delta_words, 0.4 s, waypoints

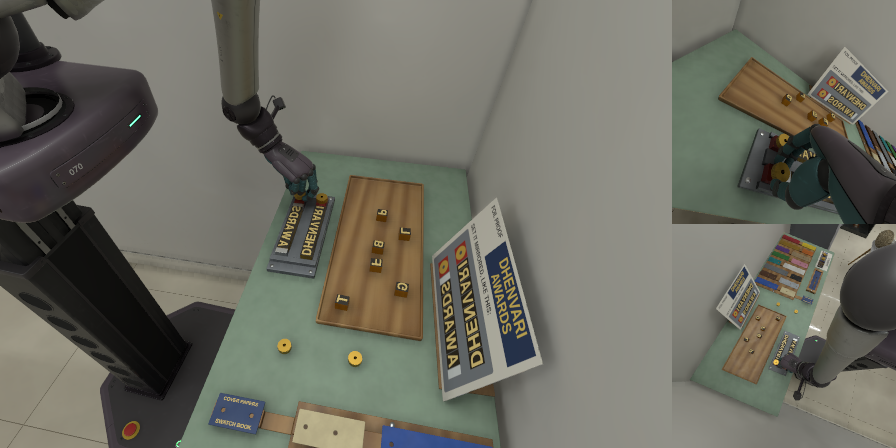R -80 558 621, -1 100 -1, 92 0 -38, 19, tips 15 29 125, 24 61 125, 7 63 126, -10 42 58, -21 41 52. Base. Camera 610, 1 73 68, 100 -1 0

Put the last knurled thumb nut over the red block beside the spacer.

R away 1 cw 50 close 15t501516495i499495499m499494497r500501498l500500499 B500500500
